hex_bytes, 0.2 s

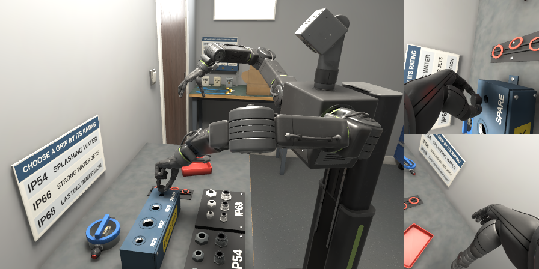R -41 275 1137, 0 100 0, -99 0 -10, 81, tips 13 -10 103, 18 89 104, 3 90 105, -11 90 102, -24 88 86. L -127 490 745, -31 87 -39, 79 0 -62, 11, tips 13 -23 104, 14 -55 105, 5 -38 53, -8 -35 47, -18 -35 43. Base. Camera 590, 0 38 93, 100 -1 0

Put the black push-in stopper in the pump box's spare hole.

8008008008008008000008008008008008008008008008008008008008008008007FF80080C7D48047BEFFF800800800800800800800800800800800800800800800800800800
